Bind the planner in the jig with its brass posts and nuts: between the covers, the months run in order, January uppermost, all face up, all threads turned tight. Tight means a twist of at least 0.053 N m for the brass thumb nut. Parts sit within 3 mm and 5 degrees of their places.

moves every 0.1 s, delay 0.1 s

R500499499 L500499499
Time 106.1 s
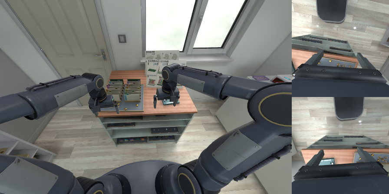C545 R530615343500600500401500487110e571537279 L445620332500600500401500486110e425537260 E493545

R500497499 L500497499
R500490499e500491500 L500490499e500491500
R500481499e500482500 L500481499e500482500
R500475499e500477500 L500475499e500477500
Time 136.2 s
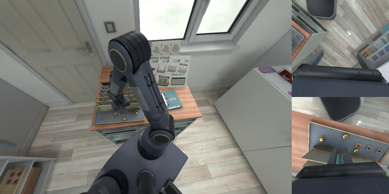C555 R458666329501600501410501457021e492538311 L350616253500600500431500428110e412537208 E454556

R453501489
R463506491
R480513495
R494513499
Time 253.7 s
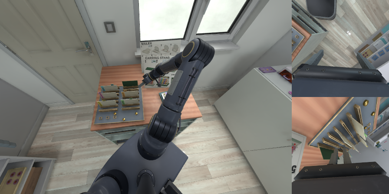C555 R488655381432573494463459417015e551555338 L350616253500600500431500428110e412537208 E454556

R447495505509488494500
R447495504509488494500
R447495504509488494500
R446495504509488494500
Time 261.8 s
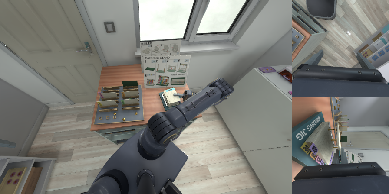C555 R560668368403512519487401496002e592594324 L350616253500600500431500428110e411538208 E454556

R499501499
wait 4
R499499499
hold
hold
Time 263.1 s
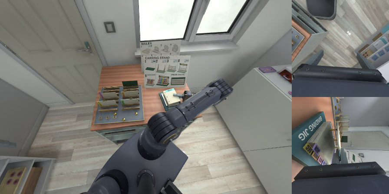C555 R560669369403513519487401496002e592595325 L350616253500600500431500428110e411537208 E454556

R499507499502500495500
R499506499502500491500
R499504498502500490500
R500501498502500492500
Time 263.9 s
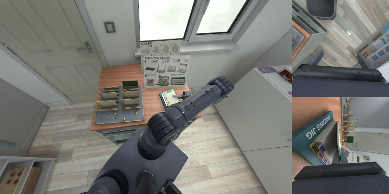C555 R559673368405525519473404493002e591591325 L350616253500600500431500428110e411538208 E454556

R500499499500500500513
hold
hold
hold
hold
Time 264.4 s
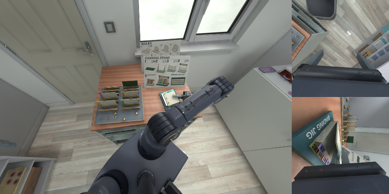C555 R559673368405525519473404494008e591591325 L350616253500600500431500428110e411537208 E454556

hold
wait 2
R503499500501500499500
R509499501501500497500
R520499504502500494500
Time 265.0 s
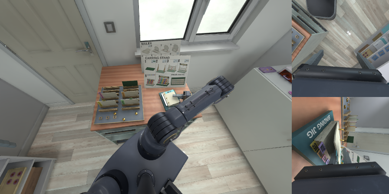C555 R560673369405526520472404493015e591591325 L350616253500600500431500428110e411538208 E454556

R532499507503500489500
R539498508504500487500
R538498508504500486500
R520496505505497487500
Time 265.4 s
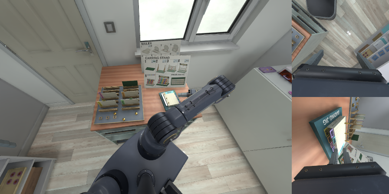C555 R574673372410539521458410489015e591590325 L350616253500600500431500428110e411537208 E454556

R489492499507492489500
R464489493509489492500
R451488489510487492500e484463498
R447488489510486493500
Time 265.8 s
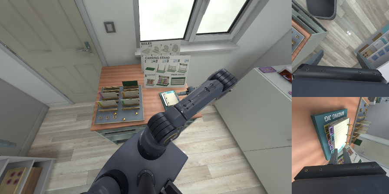C555 R568670371415550516447419474015e587581325 L350616253500600500431500428110e411538208 E454556

R446487489510485493500
R446487489510485493500
R446487488510486492500
R447488488510486493500
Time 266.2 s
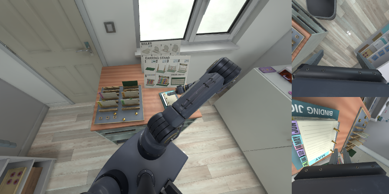C555 R545665367419558506447431451015e578567325 L350616253500600500431500428110e411538208 E454556

R448488489510486493500
R448487489510486493500
R447487489510486493500
R449488489510486493500
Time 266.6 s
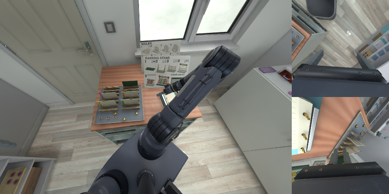C555 R523660363425566499452445432015e568555324 L350616253500600500431500428110e411538208 E454556

R448488490510486493500
R450488490510486493500
R452489490510486493500
R456491491510485493500
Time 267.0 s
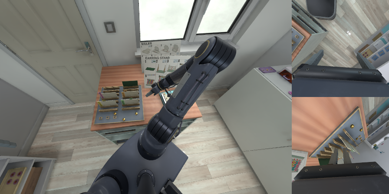C555 R501656359433574495463461416015e558547323 L350616253500600500431500428110e412538208 E454556

R460492492510485493500
R464494493510486493500
R466495493510486493500
R471497494510486493500
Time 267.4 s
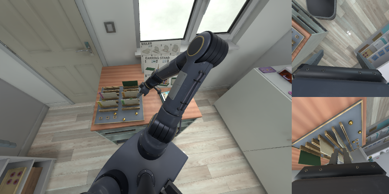C555 R484653355443582493479477405015e550544323 L350616253500600500431500428110e412537208 E454556

R475498495511485493500
R477500496511485493500
R478501496510485493500
R484503497508488494500
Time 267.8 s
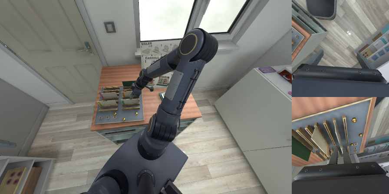C555 R473653354453588494500493400015e543543326 L350616253500600500431500428110e412537208 E454556

R491508498506493496500
R496509498503497498500
R499505499
hold
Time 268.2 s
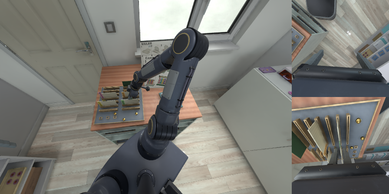C555 R469656353458591496509500400015e538543329 L350616253500600500431500428110e412537208 E454556

hold
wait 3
R502500499
hold
hold
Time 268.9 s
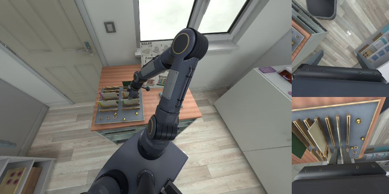C555 R470656353458591496509500400015e538543329 L350616253500600500431500428110e412537208 E454556

hold
R500506500
R500513500
R501523500
R501528499
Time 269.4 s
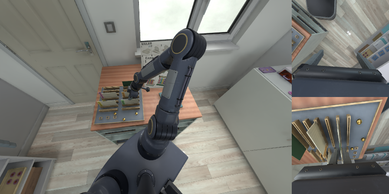C555 R469659353458591496509500400015e538545332 L350616253500600500431500428110e412537208 E454556

R501525499500499500500
R500518499
R501509499
R501502499
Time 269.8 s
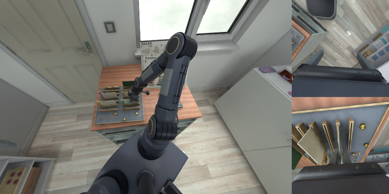C555 R469669353458591496509500400015e535551340 L350616253500600500431500428110e412537208 E454556

hold
hold
R500499499500500500484
hold
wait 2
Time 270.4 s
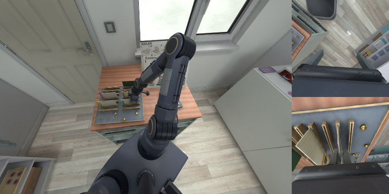C555 R469670353458591496509500400015e535552340 L350616253500600500431500428110e412537208 E454556

hold
hold
hold
hold
R501494500
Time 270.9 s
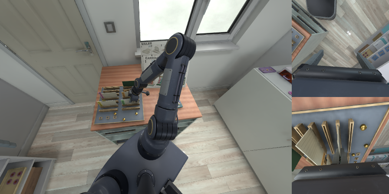C555 R469670353458591496509500400002e535552340 L350616253500600500431500428110e412537208 E454556

R501486500
R501474499
R503466499499501501500
R510471500496504503500
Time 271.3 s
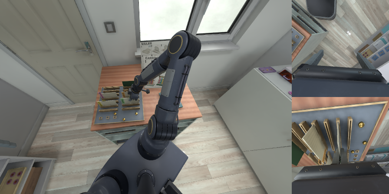C555 R470664353458591496509500400002e537548336 L350616252500600500431500428110e412537208 E454556

R519481501493507506500
R526493502490509508500
R529500503488510509500
R530503504488511509500
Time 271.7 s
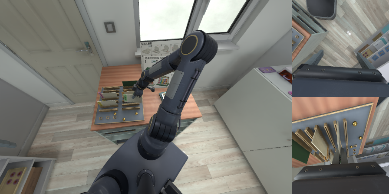C555 R478656354450586491499489401002e546545328 L350616253500600500431500428110e412537208 E454556

R531503503488512509500
R532503503487512509500
R532503503487512509500
R531503503488511509500
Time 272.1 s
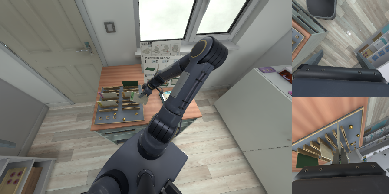C555 R491657356437576485485469406002e556549327 L350616253500600500431500428110e412538208 E454556

R531503503488511509500
R531503504487511509500
R531502504487512509500
R531502504488511508500
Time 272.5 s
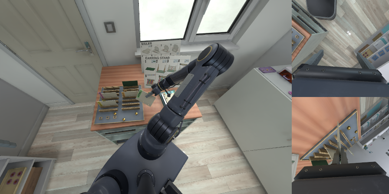C555 R502659357426566484476453415002e565555328 L350616253500600500431500428110e412538208 E454556

R532502504488511508500
R531503504487511509500e522520498
R531503504487512509500
R531502504488512509500
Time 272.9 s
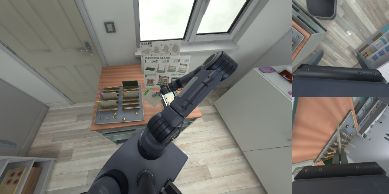C555 R515660360416553486470435430002e573562327 L350616253500600500431500428110e411538208 E454556

R532502505488511509500
R532502505488511509500
R531502505488511509500
R531502505488511509500
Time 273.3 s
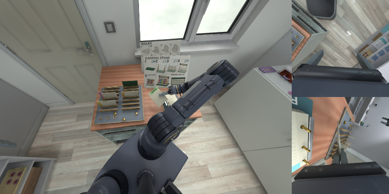C555 R529661362408539492470420449002e580571326 L350616253500600500431500428110e411538208 E454556

R532503506487512509500
R532502505488512509500
R532502505488512509500
R533502506488512509500
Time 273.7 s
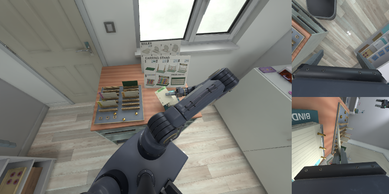C555 R544662365403525504475407472002e586579325 L350616253500600500431500428110e411538208 E454556

R532503506488511509500
R529504505489510508500
R524506504491509507500
R515509502494506504500
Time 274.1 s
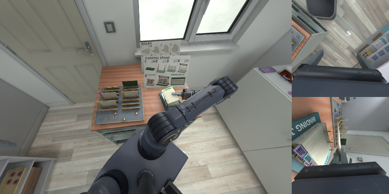C555 R557664368402515516483402492002e591588323 L350616253500600500431500428110e411538208 E454556

R508511501497503502500
R502509500
R500507500
hold
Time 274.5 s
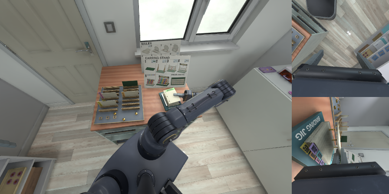C555 R560668369403513519486401496002e593594322 L350616253500600500431500428110e411538208 E454556

R500501499500500500500
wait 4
R499498499
hold
hold
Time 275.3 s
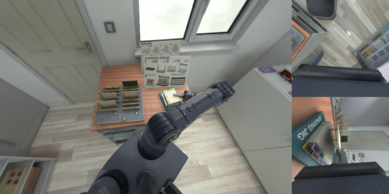C555 R560669369403513519486401497002e593595323 L350616253500600500431500428110e411538208 E454556

hold
R500502499
R500504499
R500507499
R500507499500500499500
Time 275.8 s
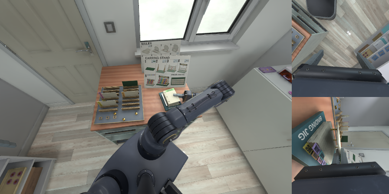C555 R560669369403513519486401496002e593596323 L350616253500600500431500428110e411538208 E454556

R499506499501500495500
R499504499502500491500
R499502498503500491500
R499500498502500493500
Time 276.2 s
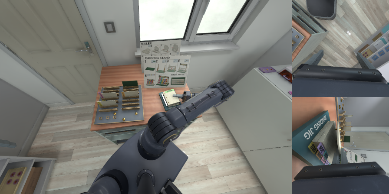C555 R559672369404519519480402495002e593595323 L350616253500600500431500428110e411538208 E454556

R500500499501500496500
R500499499
hold
R500499499
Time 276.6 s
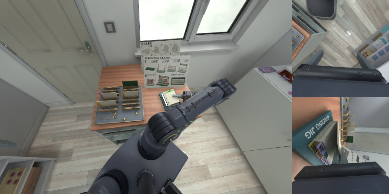C555 R559673369405525520473404493002e592591323 L350616253500600500431500428110e411538208 E454556

R500499499500500500513
hold
hold
hold
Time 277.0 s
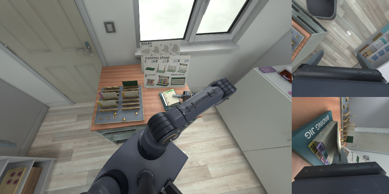C555 R559673369405525520473404493002e592591323 L350616253500600500431500428110e411538208 E454556

hold
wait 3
R501499500
R506499501501500498500
R513499502501500495500
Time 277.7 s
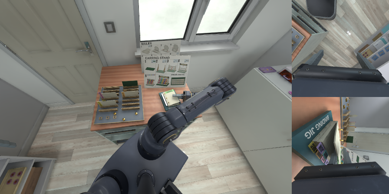C555 R559673369405525520473404493015e592591323 L350616253500600500431500428110e411538208 E454556

R525499505502500491500
R535499508503500488500
R540498509504500487500
R534498508505499487500
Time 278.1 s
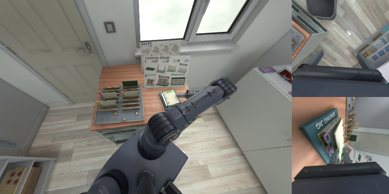C555 R567673371408533520465407491015e592590323 L350616253500600500431500428110e411538208 E454556

R508496502506495488500
R478493497507492490500
R457492493508489492500
R449492491509488494500
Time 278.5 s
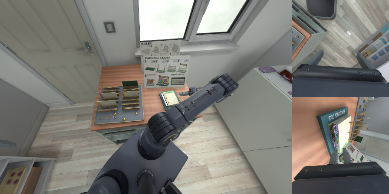C555 R573671373415548519448417480015e589584323 L350616253500600500431500428110e411538208 E454556

R446492490509488494500
R446491489509488494500
R446491489509487494500
R447491490508487494500
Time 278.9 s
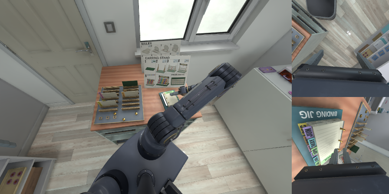C555 R551668369417554511446425461015e582571324 L350616253500600500431500428110e411538208 E454556

R447491490508488493500
R447491490509488494500
R446491490509487494500e483482501
R447492491509487494500e483485502
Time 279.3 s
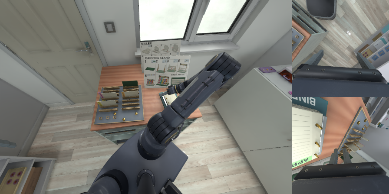C555 R529665365421561503449436442015e573561325 L350616253500600500431500428110e411537208 E454556

R448492491509488494500
R447492490509488494500
R449491490508488494500
R449491491508488494500
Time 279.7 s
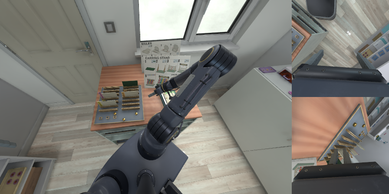C555 R506662361427568497456449426015e565555326 L350616253500600500431500428110e411538208 E454556

R449492491509488494500
R449492491509488494500
R449492491508488494500
R448492492508488494500
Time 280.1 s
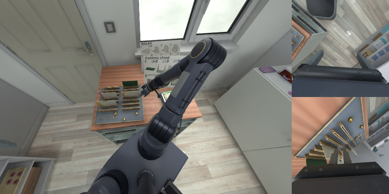C555 R484659358434575494466463413015e556551330 L350616253500600500431500428110e412537208 E454556

R448492491509488494500
R449491491509488494500
R448491492509488494500
R447491492509488494500
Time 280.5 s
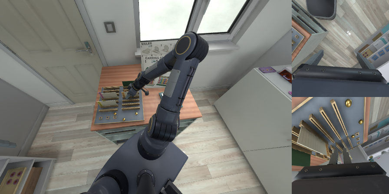C555 R462656354443582492480477405015e540548335 L350616253500600500431500428110e412537208 E454556

R448491491509488495500
R448491491509488495500
R450493492508488494500
R454495492508489494500
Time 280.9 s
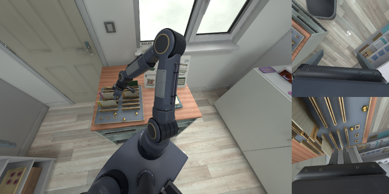C555 R443653352450586494493489401015e521546335 L350616253500600500431500428110e412537208 E454556

R464501493506491496500
R476506495504494498500
R489511498502497499500
R497511499
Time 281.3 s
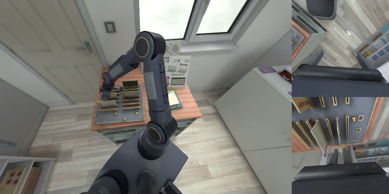C555 R424653349458590496508499400015e505547334 L350616253500600500431500428110e412537208 E454556

R501507500
R501502500
hold
hold
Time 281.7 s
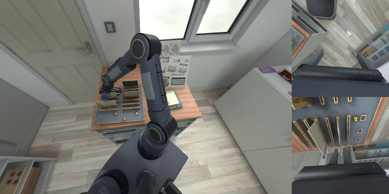C555 R423656349458591496509500400015e502549335 L350616252500600500431500428110e412537208 E454556

hold
hold
R502499500
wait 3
R501506499
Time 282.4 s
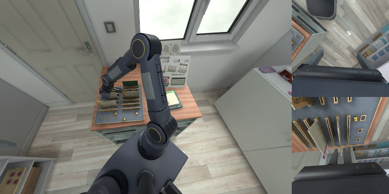C555 R423656349458591496509500400015e503549335 L350616252500600500431500428110e412537208 E454556

R501514499
R501523500
R501528500
R502526500
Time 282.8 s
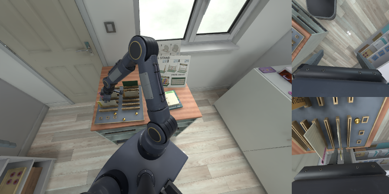C555 R423663349458591496509500400015e500551338 L350616253500600500431500428110e412537208 E454556

R502518499
R501509499501500500500
hold
hold
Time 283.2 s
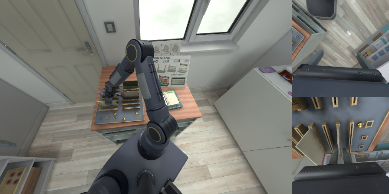C555 R424670349458591496509500400015e496556340 L350616252500600500431500428110e412537208 E454556

hold
R501499500500500500484
hold
hold
R501499499
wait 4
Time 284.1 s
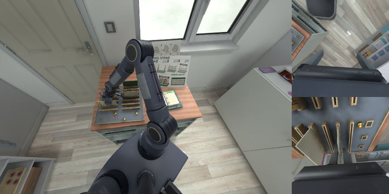C555 R424670349458591497509501400015e496556340 L350616252500600500431500428110e412537208 E454556

hold
hold
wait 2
R501493500
R501486500
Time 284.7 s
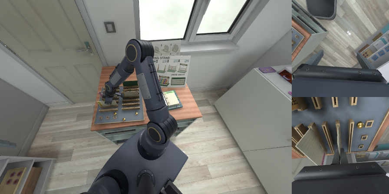C555 R424670349458591497509501400002e496556340 L350616252500600500431500428110e412537208 E454556

R502474499
R504466499499501501500
R515469501496504503500
R528481503492507505500
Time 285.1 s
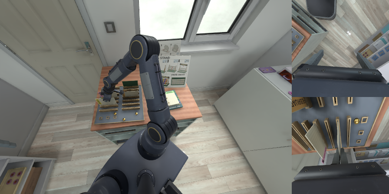C555 R425659349457590496508500400002e501550337 L351616252500600500431500428110e412537208 E454556

R539492504489509508500
R545498505488510509500
R548501505488511509500
R548502504487512509500
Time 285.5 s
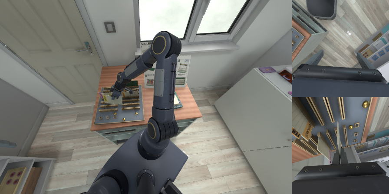C555 R441656351447584489495484401002e521550340 L350616252500600500431500428110e412537208 E454556

R549502505487512509500
R548502506487511509500
R548502506487512509500
R548502505487512509500
